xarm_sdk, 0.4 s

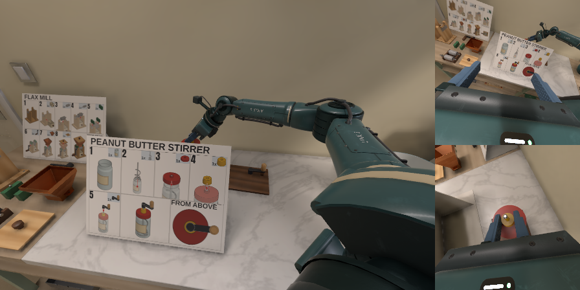R 629 -326 164, 56 41 -72, 59 -81 0, 26. L 312 207 459, 65 -55 -52, -64 -77 2, 110. Base. Head -37 35. Camera 97 -53 538, 65 -50 -57, -61 -79 0
right.set_servo_cartesian([628.9, -326.3, 164.3, 179.6, -44.0, 36.5])
right.set_gripper_position(203)
left.set_servo_cartesian([311.8, 206.7, 458.9, 177.5, -58.7, -37.4])
left.set_gripper_position(850)
base.move(0.0, 0.0, 0.0)
head.move(-37.4, 34.6)

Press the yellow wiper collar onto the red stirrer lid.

right.set_servo_cartesian([628.9, -326.3, 143.0, 179.9, -43.0, 36.4])
right.set_gripper_position(100)
left.set_servo_cartesian([313.8, 206.1, 458.4, 177.4, -58.6, -37.3])
base.move(0.1, -0.1, 0.0)
